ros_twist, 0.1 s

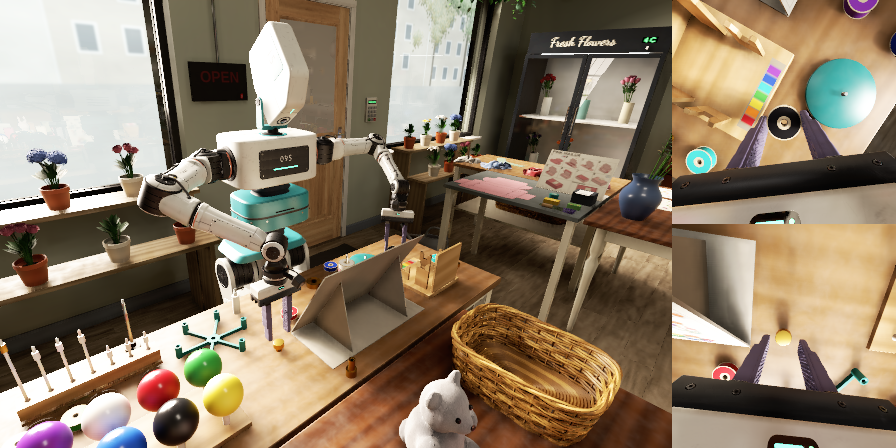R 473 -260 67, 0 0 -100, -1 -100 0, 48. L 341 400 65, 14 -17 -98, -79 -62 0, 54. Base. Camera 1175 -702 733, -68 63 -38, 67 74 3

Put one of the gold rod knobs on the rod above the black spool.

right_twist: {linear: {x: 0.000, y: 0.000, z: 0.000}, angular: {x: 0.00, y: 0.00, z: 0.00}}
right_gripper: {position: 0.048}
left_twist: {linear: {x: 0.087, y: -0.181, z: 0.102}, angular: {x: 0.02, y: 0.01, z: 0.30}}
left_gripper: {position: 0.047}
cmd_vel: {linear: {x: 0.000, y: 0.000}, angular: {z: 0.00}}
